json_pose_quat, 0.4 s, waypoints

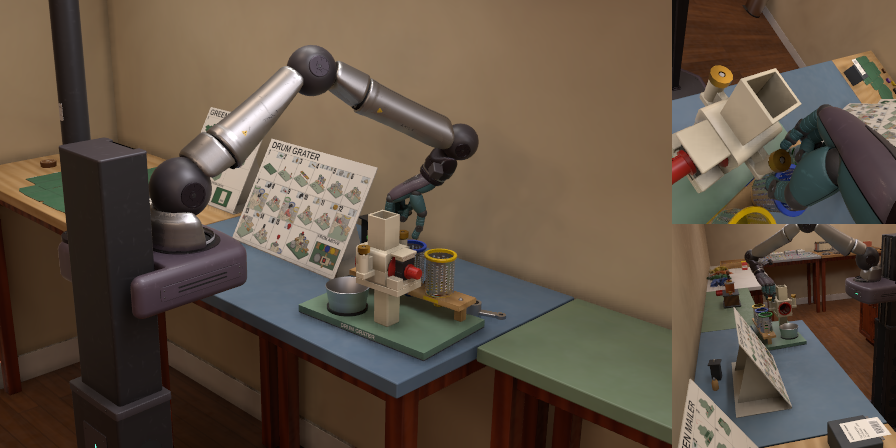R 550 -124 1092, 1 0 -100, -46 89 0, 22, tips 15 22 124, 14 74 127, 6 43 74, -10 40 66, -22 39 60. Base. Camera -870 -1382 1759, 66 68 -32, 72 -69 0
{"arm": {"position": [0.550, -0.124, 1.092], "rotation": [0.002, -0.238, 0.971, -0.002], "gripper": 0.022, "thumb": [0.015, 0.022, 0.124], "index": [0.014, 0.074, 0.127], "middle": [0.006, 0.043, 0.074], "ring": [-0.010, 0.040, 0.066], "little": [-0.022, 0.039, 0.060]}, "base": [0.000, 0.000, 0.000]}

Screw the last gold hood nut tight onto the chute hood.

{"arm": {"position": [0.549, -0.123, 1.092], "rotation": [0.002, -0.245, 0.970, -0.002], "gripper": 0.015, "thumb": [0.015, 0.025, 0.124], "index": [0.015, 0.064, 0.126], "ring": [-0.010, 0.040, 0.065], "little": [-0.021, 0.040, 0.059]}, "base": [0.000, 0.000, -0.001]}
